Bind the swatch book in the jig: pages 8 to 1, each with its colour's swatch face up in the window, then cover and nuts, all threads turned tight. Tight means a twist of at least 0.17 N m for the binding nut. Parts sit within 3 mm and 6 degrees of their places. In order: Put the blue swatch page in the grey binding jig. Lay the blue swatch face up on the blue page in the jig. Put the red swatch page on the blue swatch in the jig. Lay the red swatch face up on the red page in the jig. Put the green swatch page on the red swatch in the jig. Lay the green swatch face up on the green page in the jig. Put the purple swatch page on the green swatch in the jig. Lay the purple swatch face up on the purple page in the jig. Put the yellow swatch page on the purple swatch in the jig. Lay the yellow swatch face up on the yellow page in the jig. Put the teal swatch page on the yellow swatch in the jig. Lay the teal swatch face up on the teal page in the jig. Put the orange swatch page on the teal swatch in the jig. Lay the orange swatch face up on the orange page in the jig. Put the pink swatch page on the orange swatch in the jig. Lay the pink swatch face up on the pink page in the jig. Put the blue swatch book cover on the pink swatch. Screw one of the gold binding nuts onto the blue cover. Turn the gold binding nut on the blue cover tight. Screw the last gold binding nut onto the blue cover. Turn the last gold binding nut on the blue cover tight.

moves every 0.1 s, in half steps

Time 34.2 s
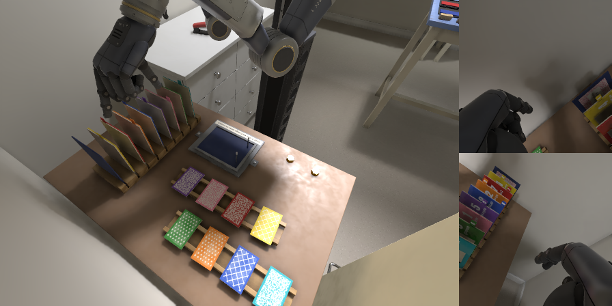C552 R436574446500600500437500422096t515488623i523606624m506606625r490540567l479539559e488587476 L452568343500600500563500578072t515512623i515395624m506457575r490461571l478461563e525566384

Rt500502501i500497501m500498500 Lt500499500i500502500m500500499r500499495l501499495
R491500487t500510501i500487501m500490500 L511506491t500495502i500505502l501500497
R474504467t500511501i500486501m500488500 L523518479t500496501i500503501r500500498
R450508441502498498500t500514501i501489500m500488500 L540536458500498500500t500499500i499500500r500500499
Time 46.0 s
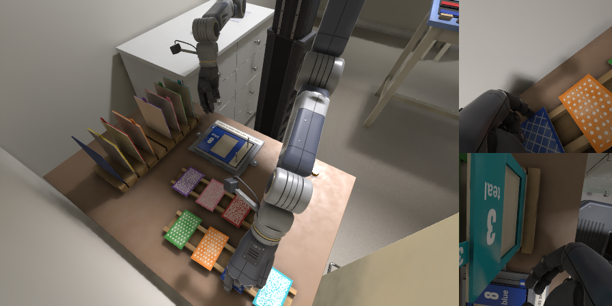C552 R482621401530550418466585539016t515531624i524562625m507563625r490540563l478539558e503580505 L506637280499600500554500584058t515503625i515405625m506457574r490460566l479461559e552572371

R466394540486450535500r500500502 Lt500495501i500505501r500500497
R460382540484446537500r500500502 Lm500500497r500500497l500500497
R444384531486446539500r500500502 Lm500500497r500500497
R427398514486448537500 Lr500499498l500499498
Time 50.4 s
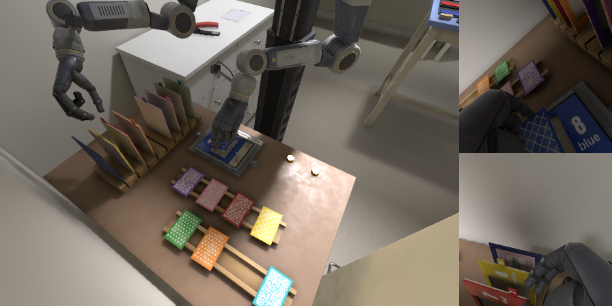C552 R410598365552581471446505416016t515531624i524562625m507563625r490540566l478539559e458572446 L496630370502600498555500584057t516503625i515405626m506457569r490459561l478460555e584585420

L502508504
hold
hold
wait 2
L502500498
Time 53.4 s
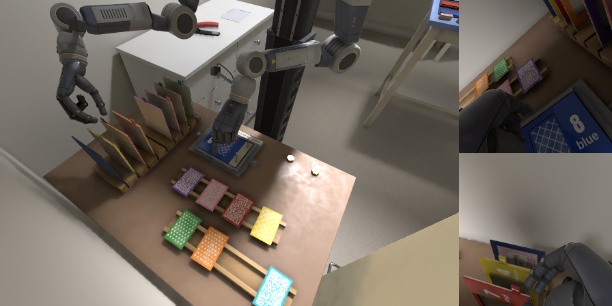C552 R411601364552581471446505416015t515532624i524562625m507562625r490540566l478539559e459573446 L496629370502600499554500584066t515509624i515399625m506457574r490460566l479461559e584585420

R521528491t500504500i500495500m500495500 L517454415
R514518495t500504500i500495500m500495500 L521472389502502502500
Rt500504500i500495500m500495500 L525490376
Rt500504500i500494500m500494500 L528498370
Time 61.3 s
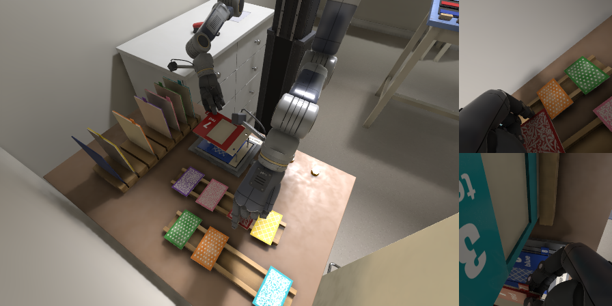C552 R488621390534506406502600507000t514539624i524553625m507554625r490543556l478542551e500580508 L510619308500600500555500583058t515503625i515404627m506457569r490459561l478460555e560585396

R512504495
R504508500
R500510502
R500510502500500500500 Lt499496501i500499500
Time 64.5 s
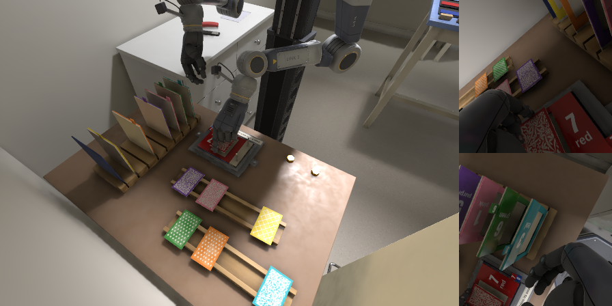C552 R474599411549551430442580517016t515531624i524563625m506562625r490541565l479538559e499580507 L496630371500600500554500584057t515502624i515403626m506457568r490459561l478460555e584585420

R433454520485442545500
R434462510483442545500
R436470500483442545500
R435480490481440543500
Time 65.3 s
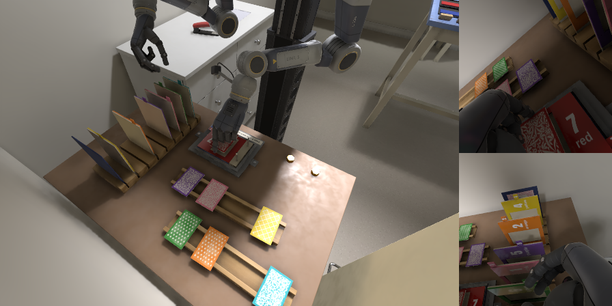C552 R445590409558573463428525435016t515531624i524563625m506562625r490541566l479538559e492587478 L496630371500600500554500584057t515502624i515403626m506457568r490459561l478460555e584585420

R455526485484454533500
R472534494487466525500
R486532501493480516500
R496518504
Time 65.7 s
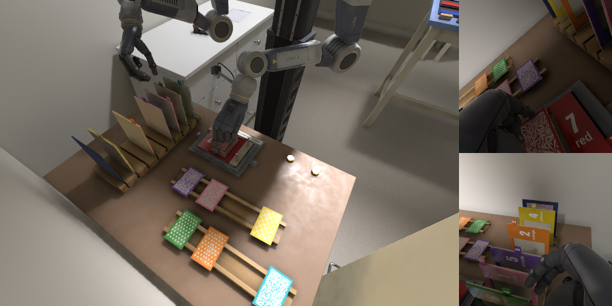C552 R437597407552580471445506417016t515531624i524563625m506562625r490541566l479538559e488587471 L496630371500600500554500584057t515502624i515403626m506457569r490459561l478460555e584585420

hold
R502500500500500502500
R502500500
hold
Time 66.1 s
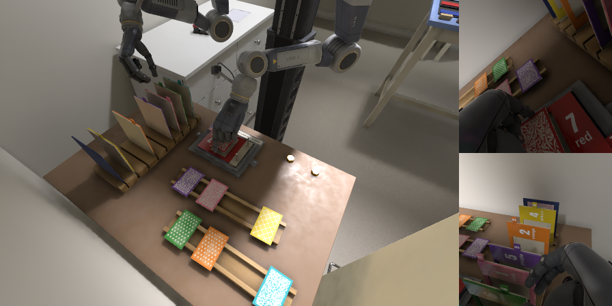C552 R437598407551581471445505416016t515531624i524563625m506562625r490541566l479538559e488587471 L496630371500600500554500584057t515502624i515403626m506457569r490459561l478460555e584585420

R504502502
R510512497 L502504502
R517524491t500504500i500497500m500495500 L502510502
R521530489i500496500 L502512502
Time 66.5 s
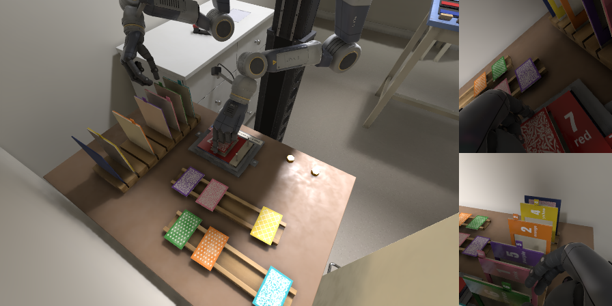C552 R438601406551581471445505416015t515532624i524562625m506561626r490541566l479538559e490587474 L496632371500600500554500584057t515502624i515403626m506457569r490459561l478460555e584585420

R521528491500498500500t500504500i500496500m500495500 L502508500i500501500
R514516495t500504500i500496500m500494500 L502504500t500499500
Rt500504500i500496500m500495500 Lt500501500i500499500
Rt500504500i500496500m500494499 Lt500501500
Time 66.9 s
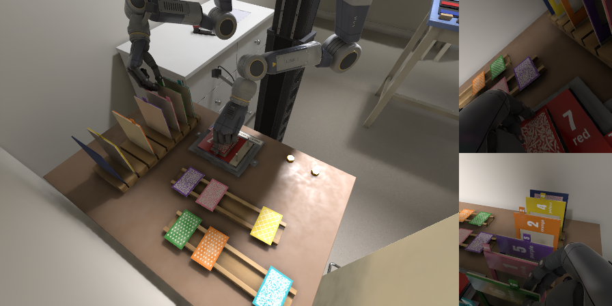C552 R441605404552581472446505416004t515537625i524557625m506554626r490541566l479538559e491587477 L496633371500600500554500584058t515503624i515404627m506457568r490459561l478460555e584585420

Rt500499500i500495500m500500499 Li500497499
Ri500495500m500500499 L502500502
Rt500505499i499499500m500497499
Rt501515495i498497498m500493497r500500498l500501499
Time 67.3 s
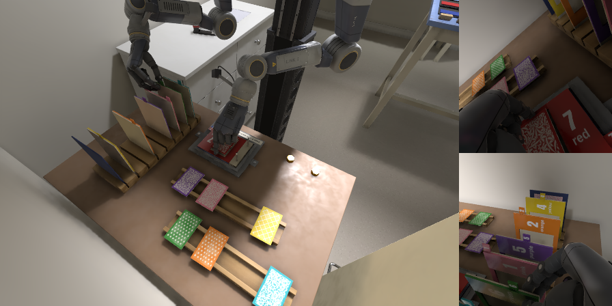C552 R441605404552581472446505416003t515535625i524553626m506554625r490541566l479538559e491587477 L496633371500600500554500584059t515504624i515404627m506457568r490459561l478460555e584585421

Rt502522492i498494497m499490496r500500497l501500497
Rt502523491i498491496m499488494l501501497 Lt500498500i500496499
Rt502521492r500500497
Rr500500497l501500498 Lt500498501i500496499
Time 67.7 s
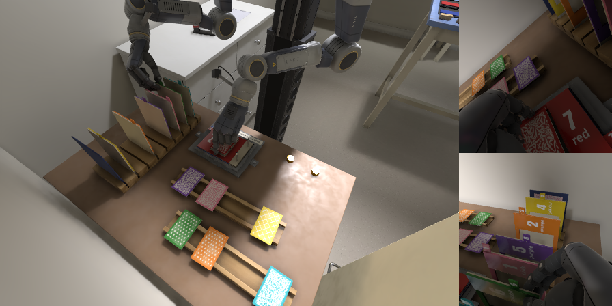C552 R441605404552581472446505416000t516539624i524553625m508553626r490541562l479539556e491587477 L496633371500600500554500584059t515503624i515402626m506457568r490459561l478460555e584585421

Rl500500498 Lt500500501i500498500
Rr500500497l500500498 Lt500504500m500500502r500500501l500500501
L500496500t500506499i500498499m500500503r500500502l500500502
Rr500501497l500501498 L500480496m500500504
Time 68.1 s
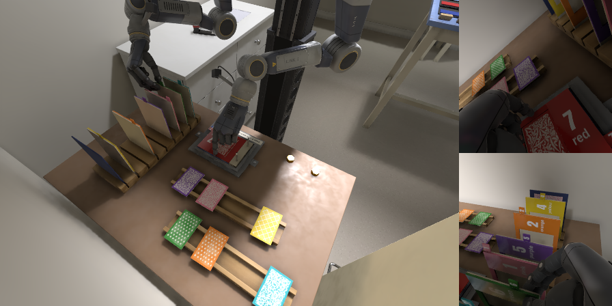C552 R441605404552581472446505416000t516538624i524553625m508553626r490541559l479539554e491587477 L496633371500600500554500584063t515506624i515400625m506457570r490459562l478460556e584585420

L497464488m500500503r500500502l500500502
L483468451500498500500i500498500m500500502r500500502
R502496500i498492496m497488493r500501498l500501499 L469484412m500500502
R500478498 L461494388r500501502l500501501
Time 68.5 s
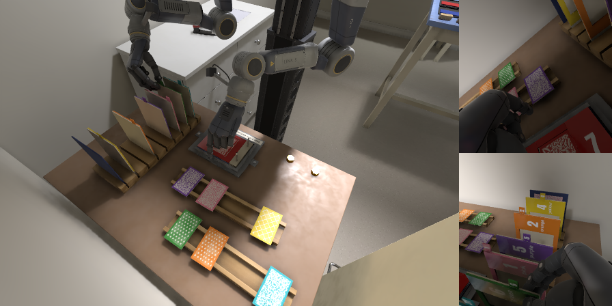C552 R441605405551581472446505416000t516538624i524553625m507553625r490542557l478541552e491587477 L492627360500600500553500585067t515509624i515397625m506457574r490459565l478460558e577586416

R500454498500500498500 L459496380
R510434495498500494500 L459494380l501501501
R527422488493500490500 L459494382
R559426478487500481500 L459494382
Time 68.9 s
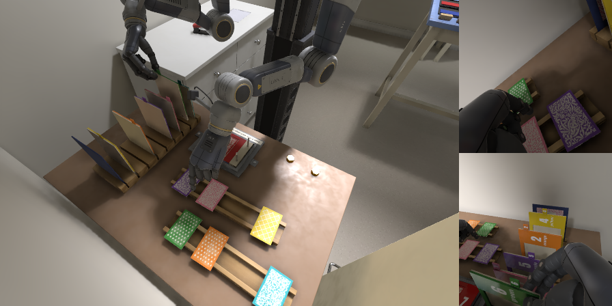C552 R443591403555578470446505416000t515539624i524554625m505553625r490542556l478541551e489587472 L482627334500600500553499585067t515509624i515397625m506457574r491460566l479461559e560585401

R586438467480502467500 L459494382498498500500
R598450466481508455500 L461494386
R597462474487516447500 L464498396
R576488489499528444500 L473510423
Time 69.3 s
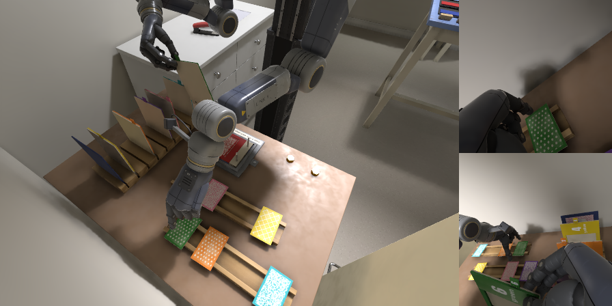C552 R464579395573554457443512419000t515539624i524554625m505552625r490542556l478541551e493586484 L473626308501600500553499585067t515509624i515397625m506457574r491460566l479461559e545577383

R551514507513536441500 L485520455
R537528516522540441500 L495518482
R531532518527542442500e512478571
R529532520527542442500
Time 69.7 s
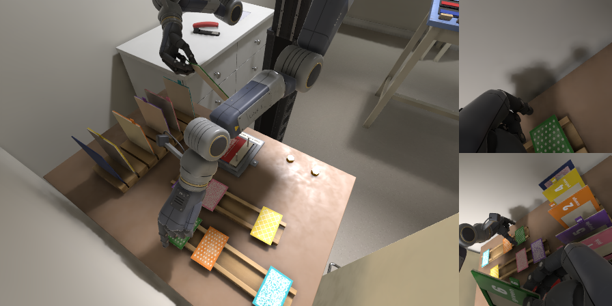C552 R473583396575528440435550442000t515539624i524554625m505552625r490542556l478541551e497582502 L471629302501600500553500585067t515509624i515397625m506457574r491460566l479461559e541573378

R529532520525540442500
R529532518527540442500
R531532518527540442500
R529542516527540444500
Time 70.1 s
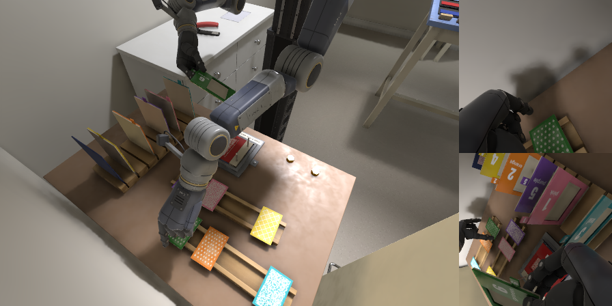C552 R479590400562511423452584473000t516539624i524554625m505552625r490542556l478541551e502577513 L471629302501600500553500585067t515509624i515397625m506457574r491460566l479461559e542573379

R525554513527540444500
R512570505523534453500
R500586498518526463500
R494592494512520473500
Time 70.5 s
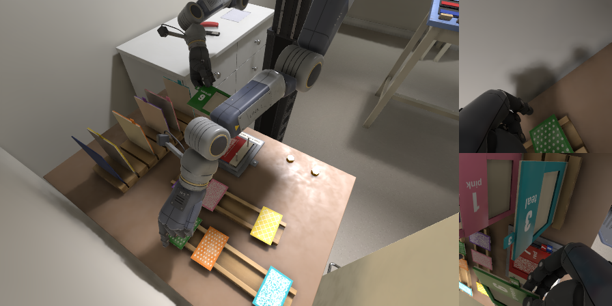C552 R481605400544506410482598498000t516538624i524554625m505552625r490542556l478541551e505575514 L471629302500600500553500585067t515509624i515397625m506457574r491460566l479461559e542573379

R490588493509516479500
R492570492507510484500t501521492m500489495r499501500
R494550496505508490500
R496526498504504496500
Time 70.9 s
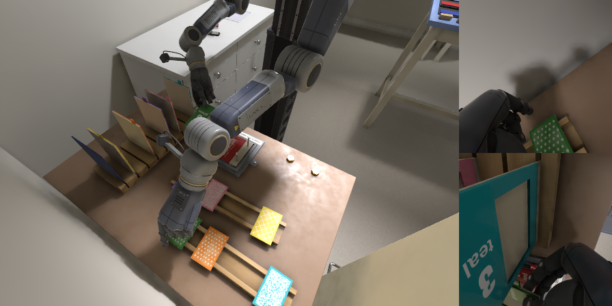C552 R479621398536506407495600505000t516538624i524554625m506552625r490543556l478541551e505578510 L471629302500600500553500585067t515509624i515397625m506457574r491460566l479461559e542573379

R500508502502502498500
hold
hold
R511496489494498504500 L502514500
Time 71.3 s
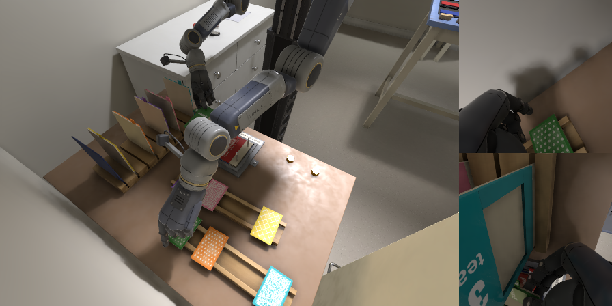C552 R478622398535507407496600506000t516538625i524554625m506552625r490543556l478541551e505578510 L471629302500600500553500585067t515509624i515397625m506457574r491460566l479461559e542573379

R521494479488496507500 L500530500502500502500
R527494474487496509500 L500536500
R527494474487498509500 L502532500t500494501i500505501
R527496478490498505500 L502518502t500493501i500506501
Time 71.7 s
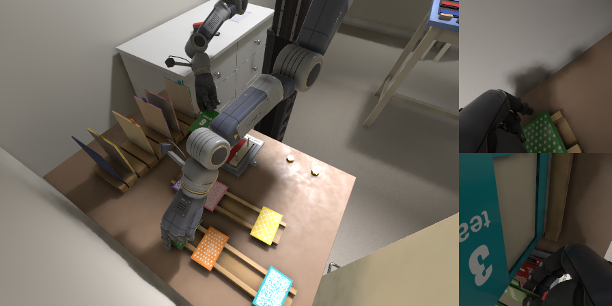C552 R483621393537500407490599496000t516538625i524554625m506552625r490543556l478541551e504578510 L471637302500600501552499585065t515507624i515399625m506457574r491460566l479461559e541572378

R525500484e488504499 Li500506500
R521502489 Lt500496500i500504500
R517502491 Lt500501500i499500500
R510504495 Lt500497501i500503501m500500498r499500498l500500499
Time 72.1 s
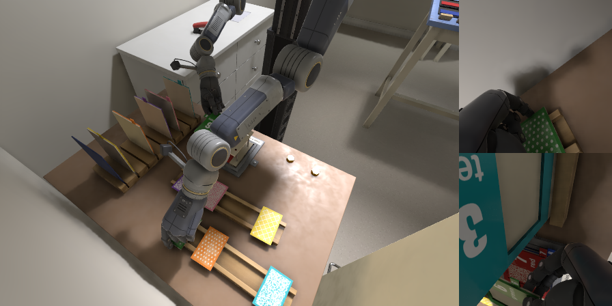C552 R488621390538499407489599495000t516538625i524554625m506552625r490543556l478541551e502579509 L471637302500600501553500585058t515503625i515403625m506457574r491460566l479461559e541572378

R506506498t500521491i498492497m499489493 Lm500500497r500500497l500500498
R502508500 Lt500495501i500504501m500500497r500500497l500500497
R500510502 L502498502t500496500m500500497r500500497
R500510502502500504500 Lm500500497r500499498l500499498
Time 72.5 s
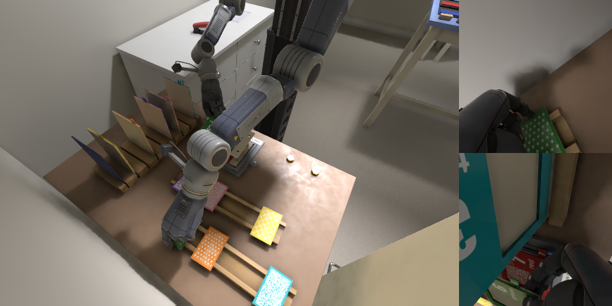C552 R489623389538499407489599495000t516538624i523554625m508552625r490543556l478541551e502579509 L471637302500600501553500585057t515502625i515404626m506457571r490460563l479461557e541572378

R502508502506500506500 Lr500499498
R502508500508500506500 Ll500499499
R502508500510500507500
R502508500510500507500
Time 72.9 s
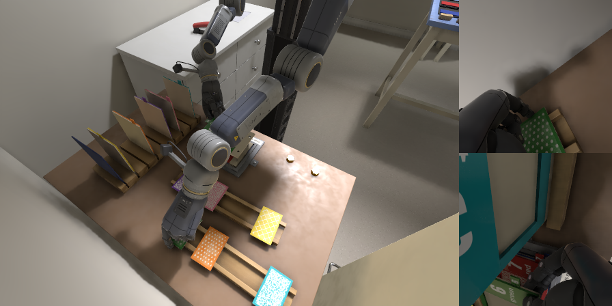C552 R489626389538507408485599501000t516539624i524555625m508552625r490543556l478541551e502579508 L471637302500600501552500585057t515502625i515404626m506457569r490459561l478460555e541572378

R502506500508500506500
R502504500506500504500
hold
R502500502t499519492m497488493
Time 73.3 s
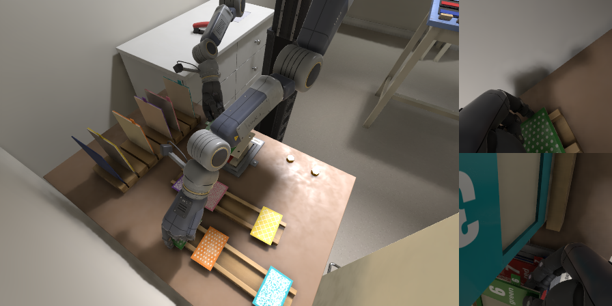C552 R489627389537512408482598505000t516539624i524555625m508552625r490543556l478541551e502580507 L471637302500600501553500585057t515502625i515404626m506457569r490459561l478460555e541572378

hold
hold
hold
R500488502494500496500
R500478504490500493500
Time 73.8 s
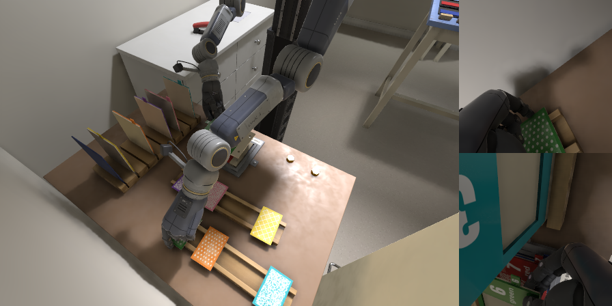C552 R489625389537508408484599502000t516539624i524555625m508552625r490543556l478541551e502580507 L471637302500600501553500585057t515502625i515404626m506457569r490459561l478460555e541572378

R498472506488500493500
R496470506488500493500
R487480515494500492500
R475492526502502492500
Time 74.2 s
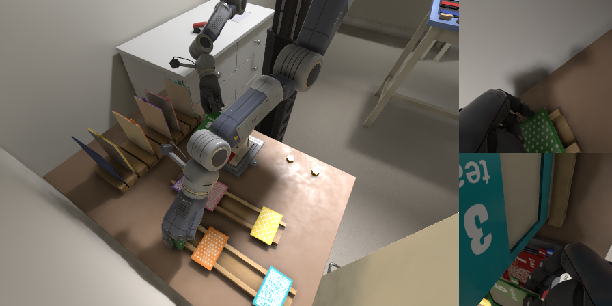C552 R486620391537501407490599497000t516539624i523554625m508552624r490543556l478541551e503578510 L471637302500600501553500585057t515502625i515404626m506457569r490459561l478460555e541572378

R468500530506502492500
R468504528508502494500
R471504526508502494500
R475502524506502496500
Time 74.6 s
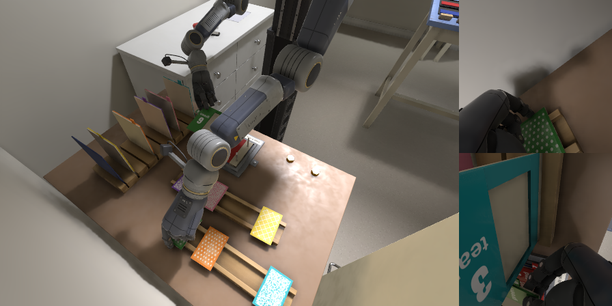C552 R479621397536504407495600503000t516539624i523554625m508552624r490543556l478541551e504578510 L471637302500600501553500585057t515502625i515404626m506457569r490459561l478460555e541572378

R487500515504502498500
hold
hold
hold
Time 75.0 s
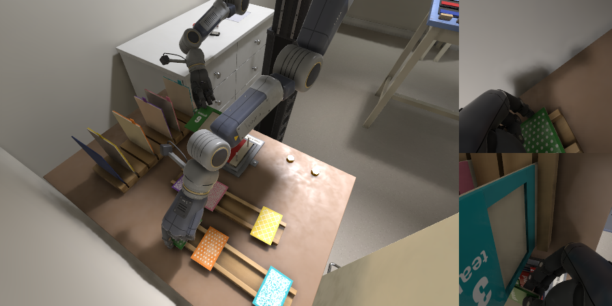C552 R478621398535505407496600504000t516539624i523554625m508552624r490543556l478541551e505578510 L471637302500600501553500585057t515502625i515404626m506457569r490459561l478460555e541572378

R511498489494500508500t499520492i499492497
R523496477489502515500
R532496472489502517500
R536496472491502515500i498493498
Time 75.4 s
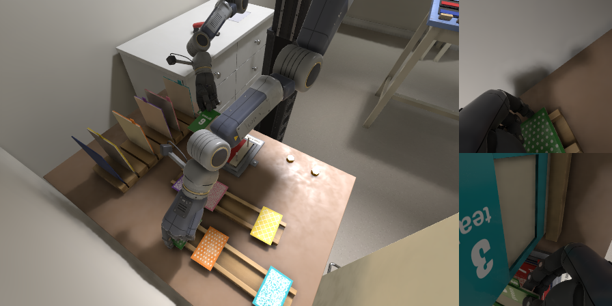C552 R483621393534503406486599498000t516538624i524554625m508552624r490543556l478541551e504577511 L471637302500600501553500585057t515502625i515404626m506457569r490459561l478460555e541572378

R537496476494502508500e490502501
R531500480
R519500489
hold
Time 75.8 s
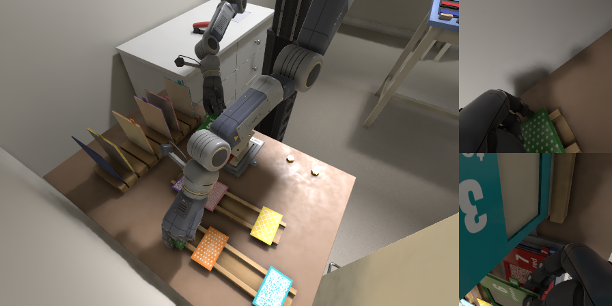C552 R489621389533502406483599496000t516538624i524554625m508552624r490543556l478541551e503578510 L471637302500600501553500585057t515502625i515404626m506457569r490459561l478460555e541572378

hold
hold
R502502504500504498500
R502506504500506496500
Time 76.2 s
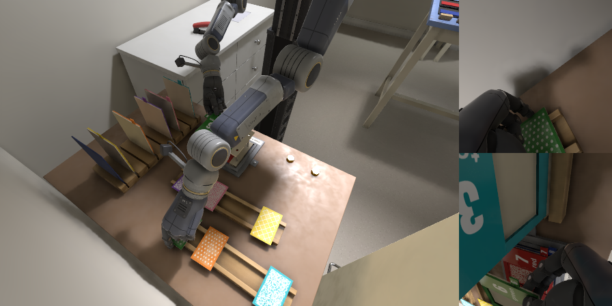C552 R489621389532502405484599497000t516538624i524554625m508552624r490543556l478541551e504578511 L471637302500600501553500585057t515502625i515404626m506457569r490459561l478460555e541572378

R502508504
R500508502
R500510502
R502510502
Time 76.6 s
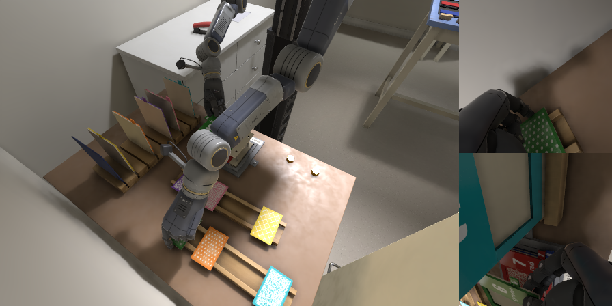C552 R489623389531501405485599497000t516538624i524554625m508552624r490543556l478541551e503578511 L471637302500600501553500585057t515502625i515404626m506457569r490459561l478460555e541572378

R502510502504500502500
R502508500506500504500
R502508500508500506500
R502508500508500506500
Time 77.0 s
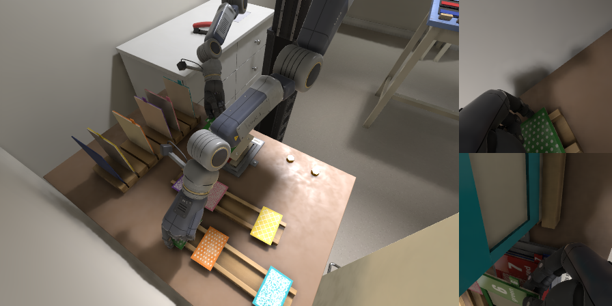C552 R489626389531507405482598502000t516538624i524554626m508552624r490543556l478541551e504578509 L471637302500600501553500585057t515502625i515404626m506457569r490459561l478460555e541572378

R502508500508502506500
R502508500508502506500
hold
hold
